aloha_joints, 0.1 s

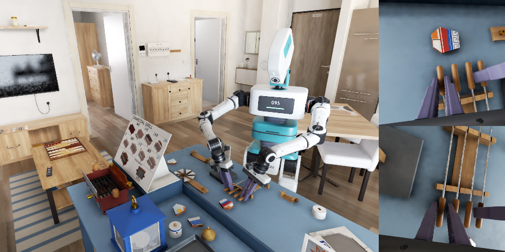R joints 70 31 -79 66 -88 77 -123, 551 -149 25, -6 32 -94, 44 86 26, 22. L joints 75 1 -88 46 -91 63 17, 597 -57 24, 10 -33 -94, -44 -86 26, 13. Torso joints 390. Base. Camera 1632 138 780, -85 -41 -34, -43 90 -1
[1.317, 0.019, -1.538, 0.806, -1.592, 1.103, 0.298, 0.10, 1.227, 0.542, -1.374, 1.155, -1.528, 1.342, -2.150, 0.17, 0.390, 0.000, 0.000, 0.000]

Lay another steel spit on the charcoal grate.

[1.317, 0.019, -1.538, 0.805, -1.591, 1.104, 0.297, 0.00, 1.227, 0.541, -1.374, 1.155, -1.528, 1.342, -2.150, 0.00, 0.390, 0.000, 0.000, 0.000]
